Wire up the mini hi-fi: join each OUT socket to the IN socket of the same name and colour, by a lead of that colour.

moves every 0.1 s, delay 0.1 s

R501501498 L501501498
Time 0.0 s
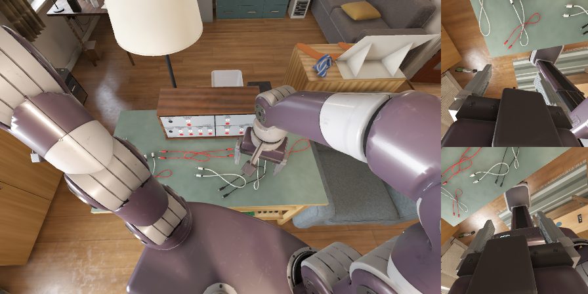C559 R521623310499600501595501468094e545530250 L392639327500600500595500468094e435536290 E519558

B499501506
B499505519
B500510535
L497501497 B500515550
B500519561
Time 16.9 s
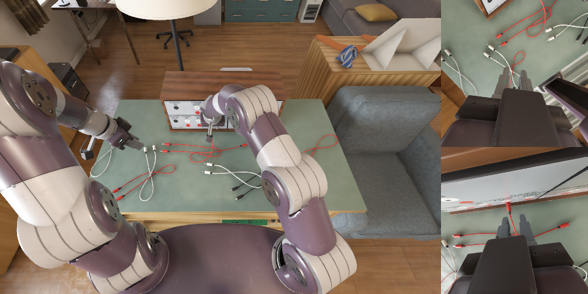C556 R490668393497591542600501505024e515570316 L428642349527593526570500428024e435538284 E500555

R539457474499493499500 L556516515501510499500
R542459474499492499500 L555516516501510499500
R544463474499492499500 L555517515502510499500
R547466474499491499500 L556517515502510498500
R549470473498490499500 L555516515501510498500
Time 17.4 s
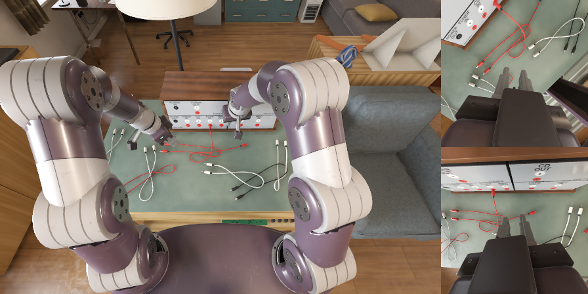C556 R513644378491591541598500522024e534544297 L460652359532592521553500415024e447545298 E500555

R552475472498490499500 L555517515501511498500
R553481472498490500500 L555518515502511499500
R554487472499489500500 L554519515501510499500
R555491471499489500500 L554519515501510498500
R556496471499489499500 L553520515501510498500
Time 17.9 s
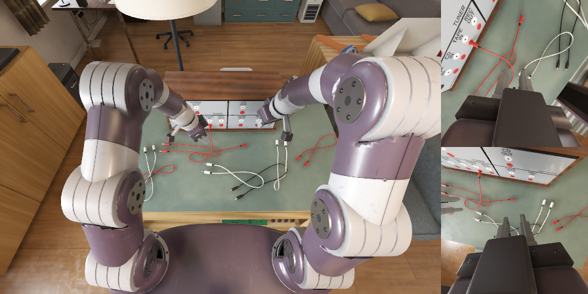C556 R540633364484591537591500540024e547536282 L489661368537592514536499407024e460556310 E500555

R556502470498488499500 L552520515501510498500
R556506470498488499500 L551523514501509498500
R554509472499489499500 L549524513502509498500
R547511476499491499500e527509520 L540524510502508499500
R537511479499493499500 L530521507501506499500
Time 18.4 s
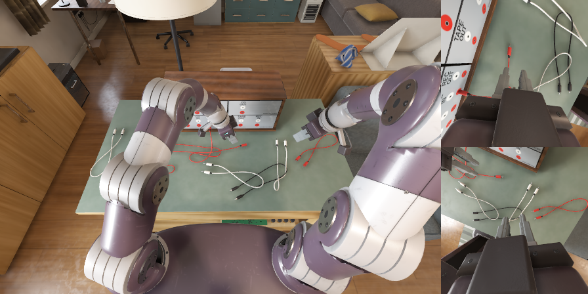C556 R569634350477592532581500559024e558537279 L516673377540591507518500402024e475574320 E500555

R525509484499495499500 L518518504
R516506489499497499500 L508514501501501498500
R509503493 L502508499
R504502496500499499500 L500504498
R502501497
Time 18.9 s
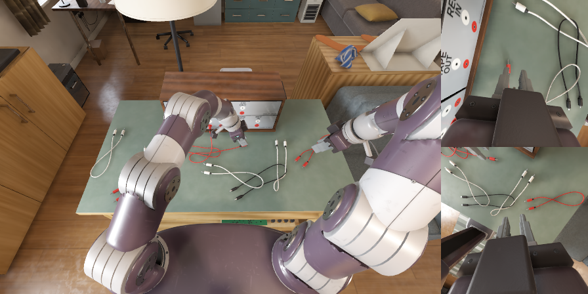C556 R580638344476593529577500564024e563539280 L523682379542591506514500401024e478582322 E500555

hold
hold
L499500497
L499502497
L499508498500495500500
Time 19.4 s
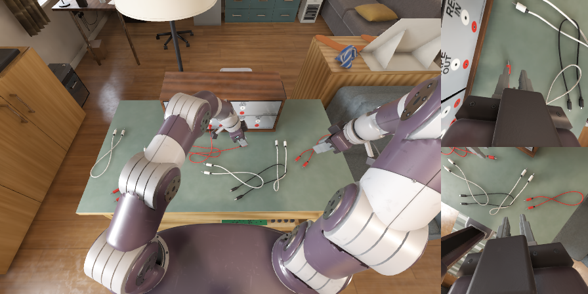C556 R580639344476593529577500564024e563539280 L523682379542591506514500401024e478582323 E500555

L499515500500491500500
L499521503500491500500
L499523506500493500500
L498519504501496499500
L498512501501498499500
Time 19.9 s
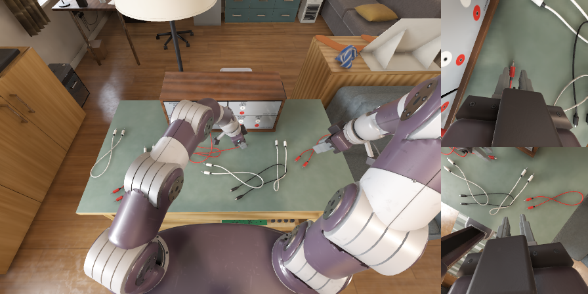C556 R580639344476593529577500564024e563539280 L523692382540591511527500404024e479590324 E500555

L499508498
L499506497
hold
hold
hold
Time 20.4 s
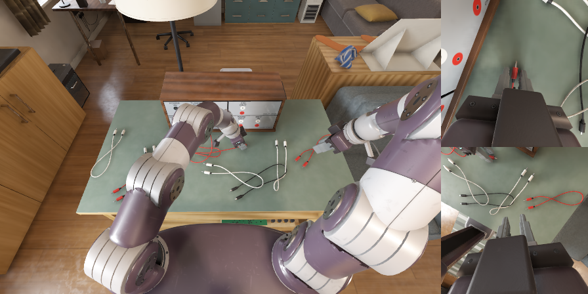C556 R580639344476593529577500564024e563539281 L523694383540591512528500404024e479592325 E500555

L499503497500500500477
hold
hold
L499503496
L499498496
L498489496
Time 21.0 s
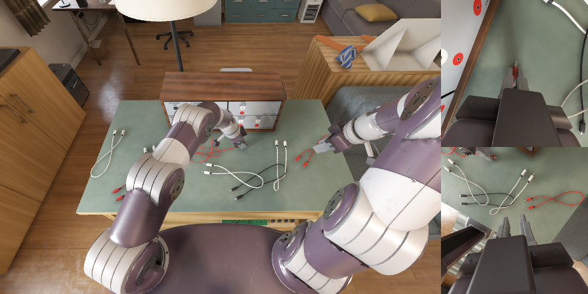C556 R580639344476593529577500564024e563539281 L523694383540591512528500404011e479592325 E500555

L498476497500498500500
R499500497 L498465496500494500500
L499457496500489500500
L499452497500484500500
L499453497500479500500
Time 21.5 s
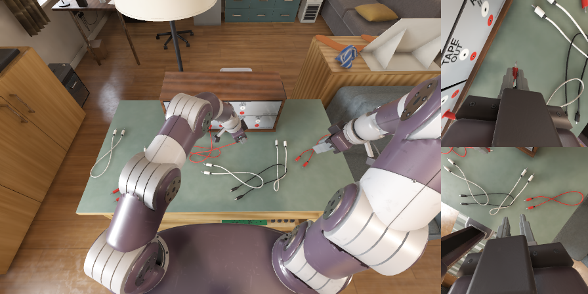C556 R580639344476593529577500564024e563539280 L522678382538591517540501408011e478575319 E500555

L498458497500476500500
L498465497500475500500
L497475497500474500500
L497485497500475500500
L497493497500476500500
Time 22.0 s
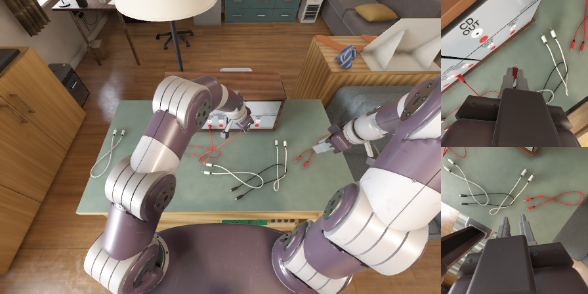C556 R580639344476593529577500564024e563539281 L522659382528591532576500435011e480562310 E500555

L496501498500476500500
L496509497500476501500
L496518499500476501500
L496526501501476500500
L495536505501477500500
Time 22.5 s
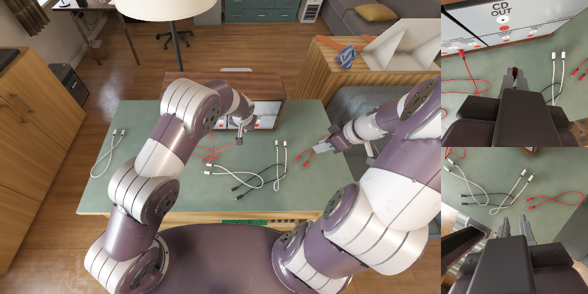C556 R580639344476593529577500564024e563539281 L521662382513591539595500468011e484564309 E500555

L495543511501479500500
L496542517501484500500
L496532521501490500500
L496521519501495500500
L497512514
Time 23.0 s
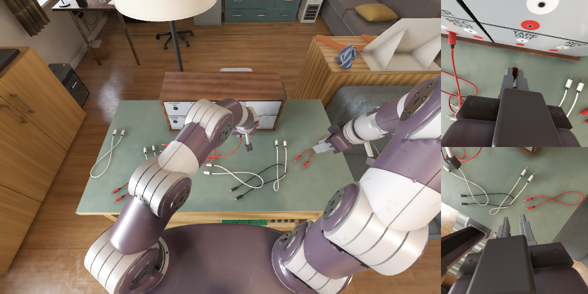C556 R580639344476593529577500564024e563539280 L519683391499591541600501501011e490586318 E500555

L498506509
L498502504
hold
hold
L497500497
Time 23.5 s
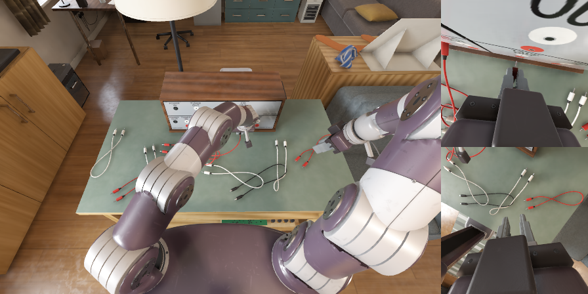C556 R580639344476593529577500564024e563539280 L519685396499591542600501501011e490590319 E500555

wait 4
L497500496
hold
hold
hold
L500499497
L503499497501500500500
L502500498
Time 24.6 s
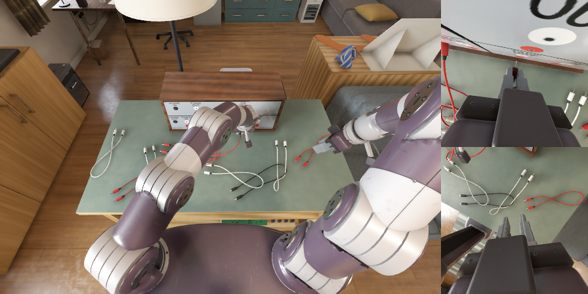C556 R580639344476593529577500564024e563539280 L520685396499591542600500501011e490591319 E500555

L499500500
L497500501
L497499501
L497499500
L497500500
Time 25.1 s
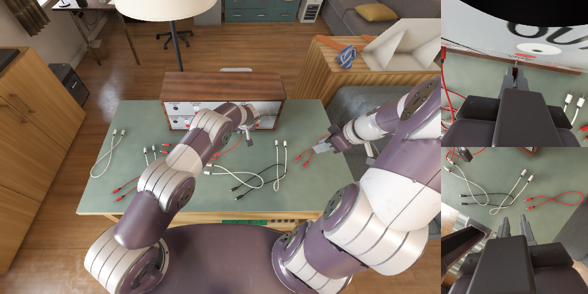C556 R580639344476593529577500564024e563539280 L521685398499591542600500501011e490592320 E500555

L497500500
hold
L497499498
hold
hold
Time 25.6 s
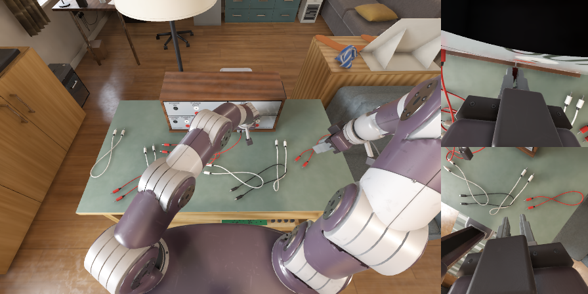C556 R580639344476593529577500564024e563539280 L520685399499591542600500501011e490593321 E500555

L497499500501500500500
L497499503
L497499506
L497499506
L497499506
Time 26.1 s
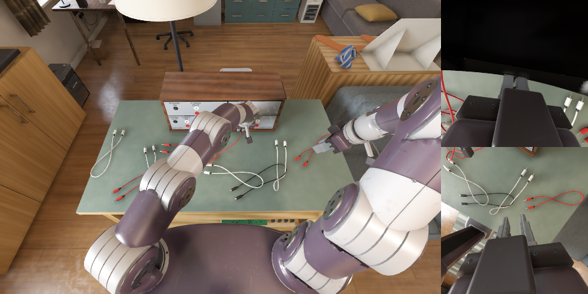C556 R580638345476593529577500564024e563539281 L520685402499591541600501501011e490596322 E500555

L497499506
hold
hold
L497499499
L497499496
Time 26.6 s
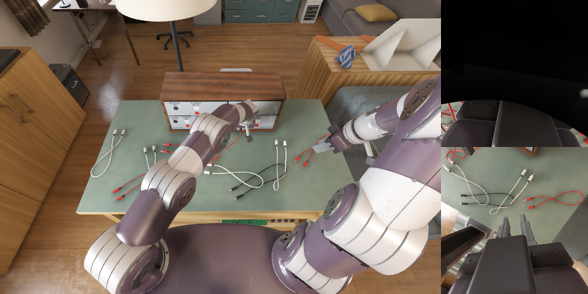C556 R580639345476593529577500564024e563539281 L520685403499591541600501501011e490597323 E500555

L497499495
L497499494501500500500
L497499494
hold
hold
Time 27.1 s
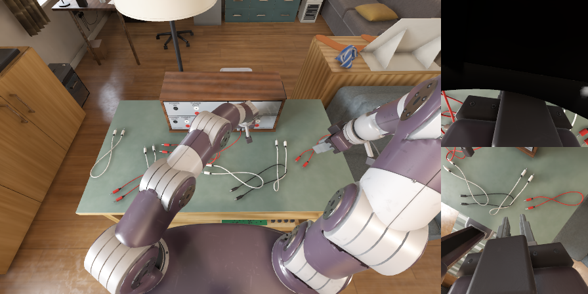C556 R580639344476593529577500564024e563539280 L521686402500591542600500501011e490596321 E500555

hold
L497499494500500500513
hold
hold
hold
L497497494
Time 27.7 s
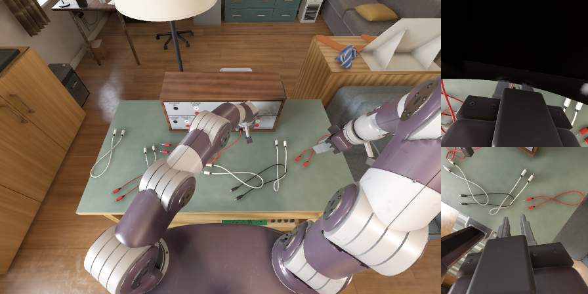C556 R580639344476593529577500564024e563539280 L521685402500591542600500500024e490595321 E500555

L497491492
L496483485500498500500
L493477476500495500500
L488476470500489500500
L482481467499482500500
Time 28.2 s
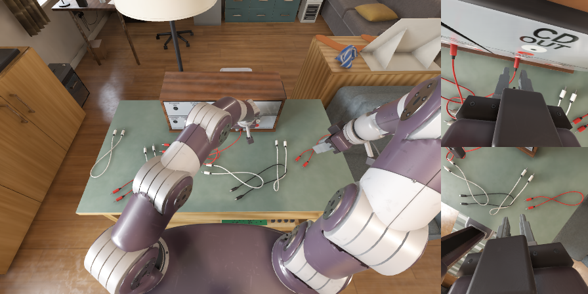C556 R580639344476593529577500564024e563539280 L519676393497591542600499508024e489582316 E500555

L478488469497476500500
L476493472497474500500
L476498474497473500500
L475500476497473499500
L475501476497473499500
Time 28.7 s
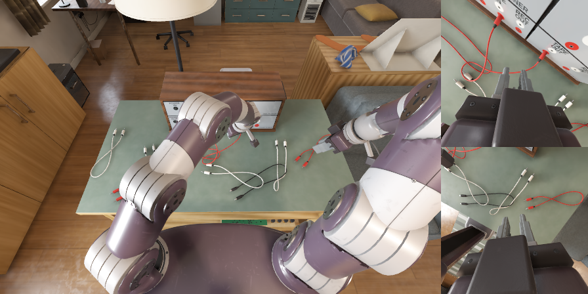C556 R580639344476593529577500564024e563539280 L507673380482593532586499552024e488573312 E500555

L475501476497472498500
L476501476498473498500
L476502476498473498500
L476503476498473498500
L476504476498473498500
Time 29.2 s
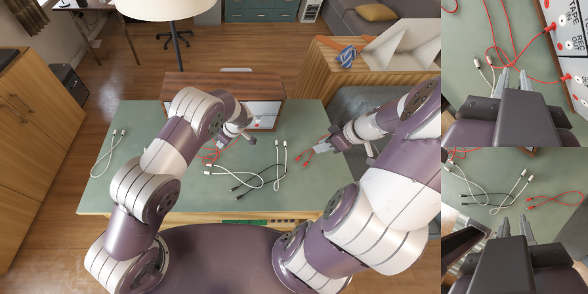C556 R580639344476593529577500564024e563539281 L495673368473595516550499587024e484568311 E500555

L477506476499473499500
L478509476500474500500
L481513479500477501500
L485518483500482503500
L490519489500488504500
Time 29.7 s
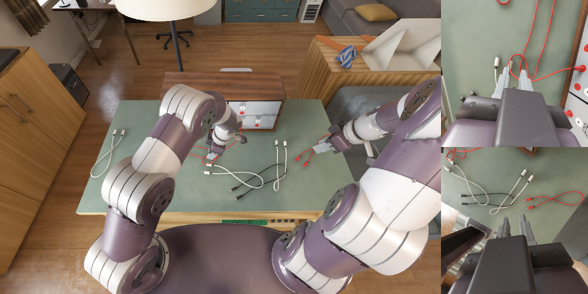C556 R580639344476593529577500564024e563539281 L485679357468595503508500600024e481569312 E500555

L494516494500494504500
L497512496500498503500
L499506497501499501500
L499503497
hold
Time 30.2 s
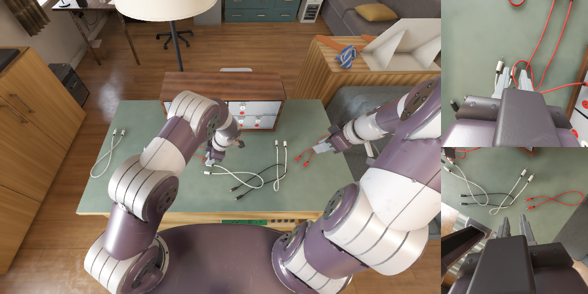C556 R580639344476593529577500564024e563539280 L484684356465594501501500600024e483574313 E500555

hold
L499500499
hold
L502499498500502501500
L509496497500505502500
L519500496500507504500
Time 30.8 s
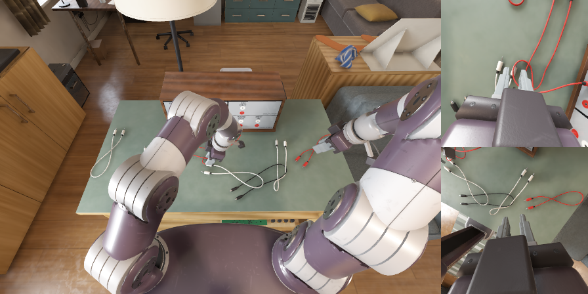C556 R580639344476593529577500564024e563539280 L485684356464593501504500600024e485574313 E500555

L528510495501509505500
L526518495501509505500
L514522497
L504520498500502500500
L499514498
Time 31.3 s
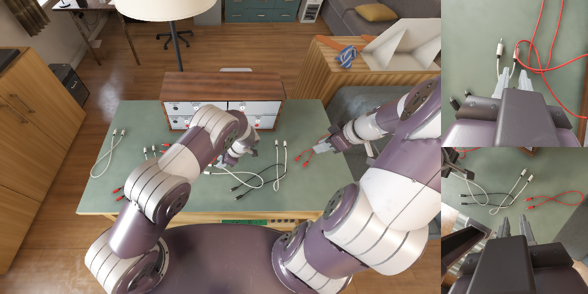C556 R580639344476593529577500564024e562539281 L495691355458590507516500599024e493584312 E500555

L498508498
L498504498
L495502498
L488501500
L483501501
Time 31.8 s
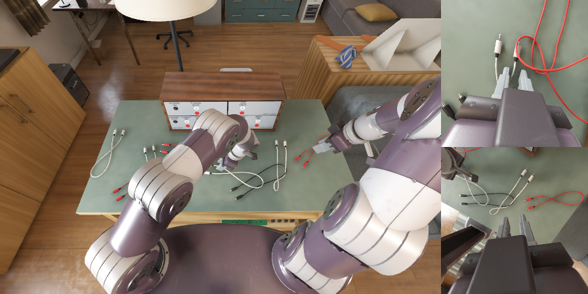C556 R580639344476593529577500564024e563539281 L494694355458591507516500599024e492585313 E500555

L481500501
L480500501
L482500501
L485501500
L492503500
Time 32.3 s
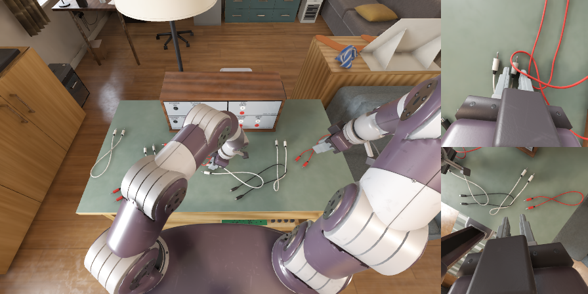C556 R580639344476593529577500564024e563539280 L485694356459591507516500599024e488583315 E500555

L497503499
hold
hold
hold
L498503498501500500476
hold
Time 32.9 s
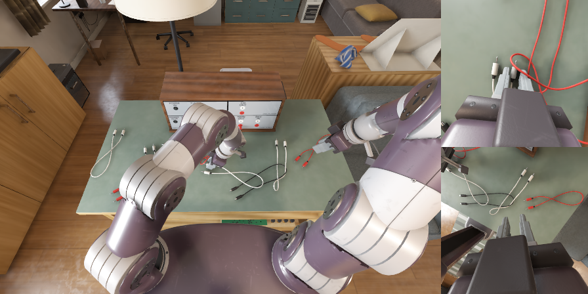C556 R580639344476593529577500564024e563539281 L484694357458591507516500599024e487583315 E500555

hold
hold
L502500499500500500500
L509495498
L514484496500501498500
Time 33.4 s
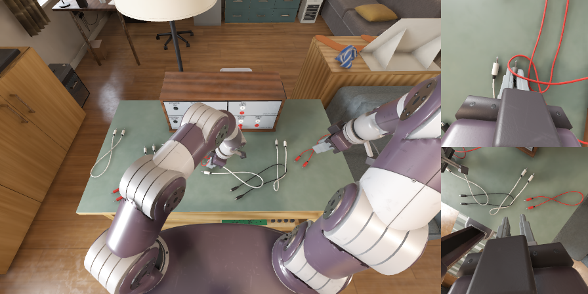C556 R580639344476593529577500564024e563539281 L485694356458591506516501599011e489583314 E500555

L516471495499502495500
L514460497499506494500
L510453500498512495500
L510458505498518497500
L514471511499524500500
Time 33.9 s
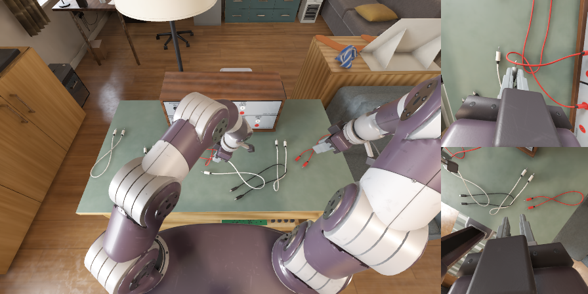C556 R580639344476593529577500564024e563539281 L493675357467594511530500595011e485566307 E500555

L518483516501527502500
L522491519502528502500
L524495520502528502500
L524497520502528501500
L524498520502528501500
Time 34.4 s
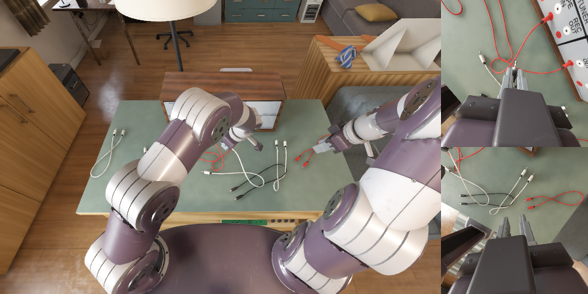C556 R580639344476593529577500564024e563539281 L505668367474593527573501569011e488566305 E500555

L524498520502528501500
L524498518502528500500
L522498516502528500500
L517504518502527500500
L511514523502524500500
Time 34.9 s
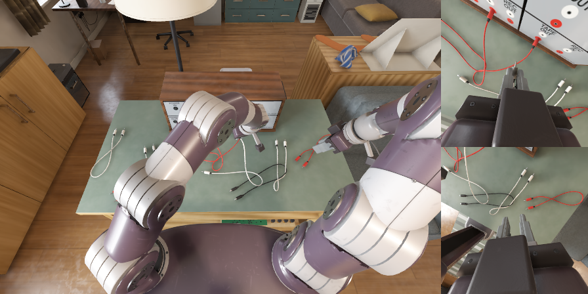C556 R580639344476593529577500564024e563539280 L518667378490592539597501523011e490570308 E500555

L505521527502518499500
L501523528501509499500
L498518525501503499500
L498511518
L498505510
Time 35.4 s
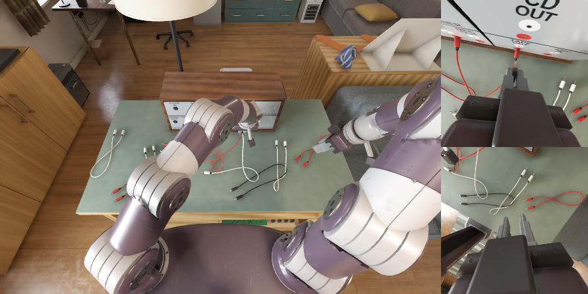C556 R580639344476593529577500564024e563539280 L521677393499591541600500501011e490583316 E500555

L497502503
L497500500
hold
hold
hold
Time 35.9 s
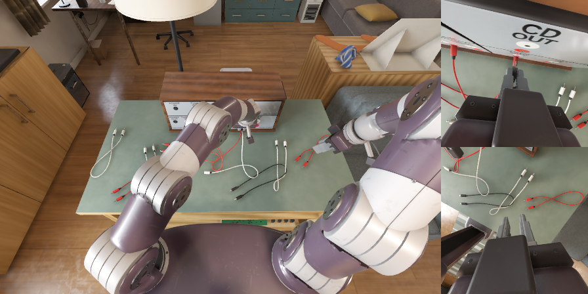C556 R580639344476593529577500564024e563539280 L521677396500591542600500501011e489585318 E500555

L498501500
L498501503
L498501503
L497501502
L498499501
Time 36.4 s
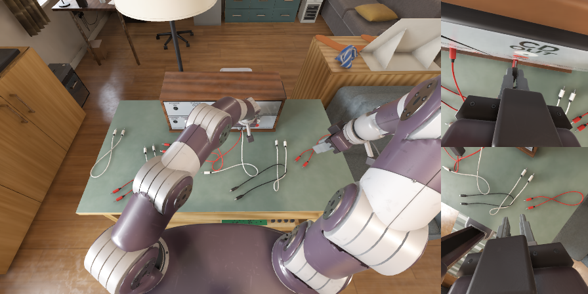C556 R580639344476593529577500564024e563539280 L521678398500591542600500501011e489587319 E500555

L498499500
L498500500
L497501500
L497501501
hold
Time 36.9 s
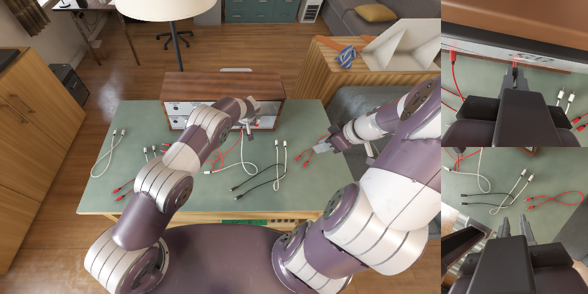C556 R580638345476593529577500564024e563539281 L521678400500591541600500501011e489588320 E500555

hold
hold
L497500500
L497500504
L497500506
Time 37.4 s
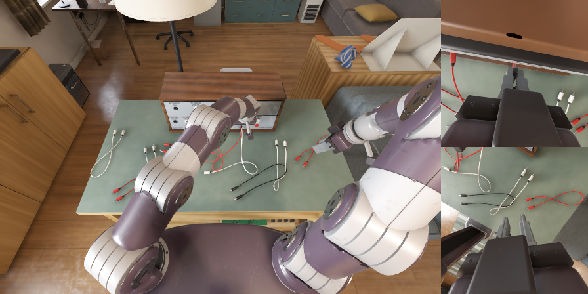C556 R580639344476593529577500564024e563539281 L521678401500591541600500501011e489590321 E500555

L497499506
L497499507
L497499506
hold
hold
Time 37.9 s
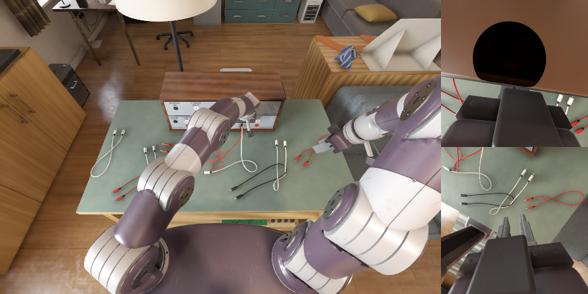C556 R580638345476593529577500564024e563539282 L521678403499592540600500501011e489593322 E500555

L497499500
L497499497
L497500496
L497500495
hold
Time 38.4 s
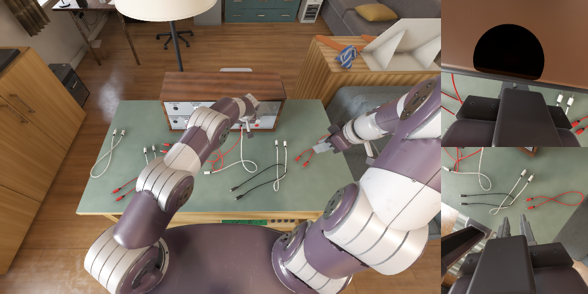C556 R580639344476593529577500564024e563539280 L521678402500591542600500501011e489591321 E500555

hold
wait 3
L497500494
hold
hold
L497499495501500500500
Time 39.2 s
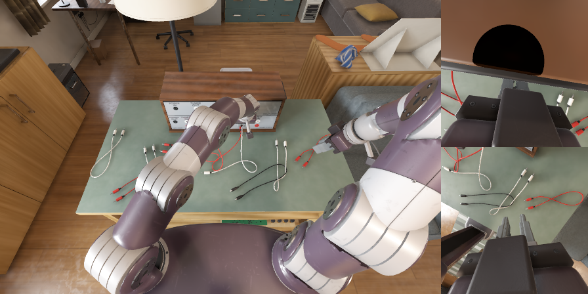C556 R580639344476593529577500564024e563539280 L521678402500591542600500501011e489590320 E500555

hold
hold
hold
L497499495500500500513
hold
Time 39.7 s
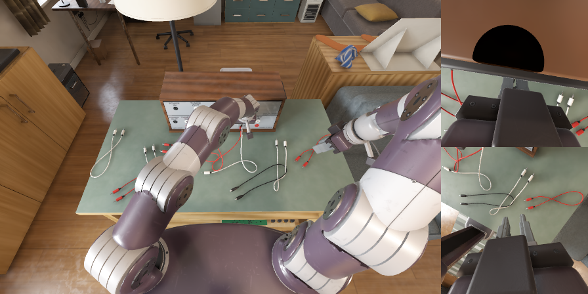C556 R580639344476593529577500564024e563539280 L521678402500591542600499501024e489590320 E500555

hold
hold
hold
L497495493500499501500
L497489489
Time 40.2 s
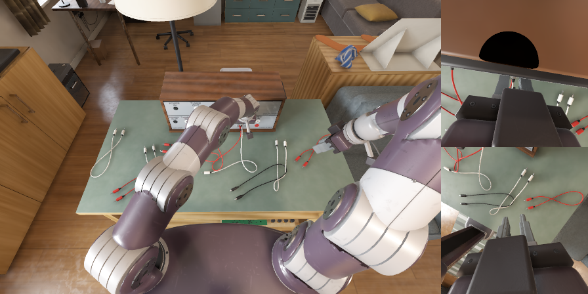C556 R580639344476593529577500564024e563539280 L520677401500591542600500501024e489589320 E500555

L496482481500497500500
L493477472500493500500
L487480467499486500500
L481487466498479500500
L478494468497475500500
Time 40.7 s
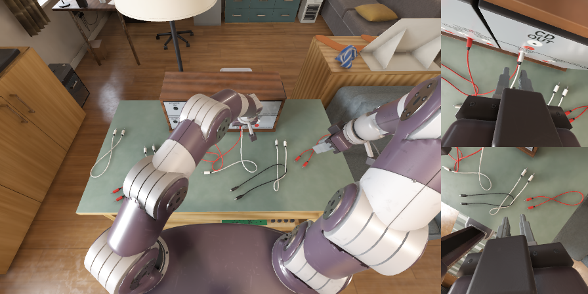C556 R580639344476593529577500564024e563539281 L516667388493591540598499520024e488574312 E500555

L477499471497473500500
L477502472497472499500
L477504472498472499500
L477504473498473499500
L477505474498473499500
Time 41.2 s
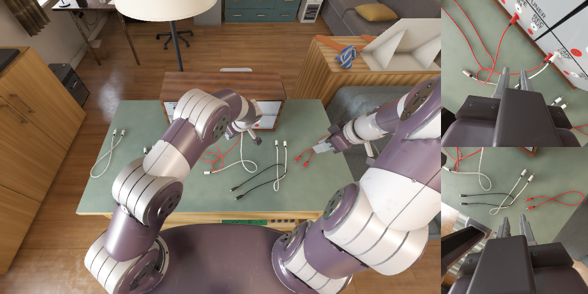C556 R580639344476593529577500564024e563539280 L506668376478593530579499561024e487569309 E500555

L477505474498473498500
L477506473498472498500
L478506474498472498500
L478506474498473498500
L479507473499473498500
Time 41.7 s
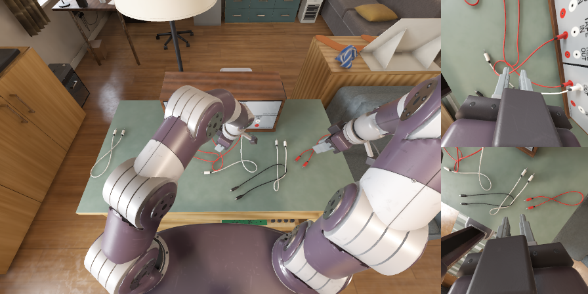C556 R580639344476593529577500564024e563539280 L493671361471595512535499594024e483566308 E500555

L479509473499473499500
L480511474500473499500
L481515474500474500500
L484518478500478502500
L487520483499483503500
